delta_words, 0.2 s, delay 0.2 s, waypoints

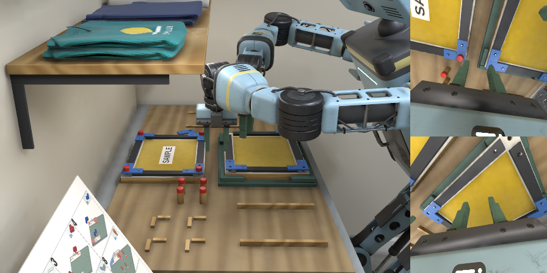R 125 547 1333, -1 100 0, 46 1 89, 42. L 28 536 1198, 0 100 1, 100 0 -2, 40. Base. Camera 655, 0 39 92, 100 1 0

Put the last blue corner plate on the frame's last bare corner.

R left 76 away 93 cw 18 L right 0 tipaway 0 B500500500
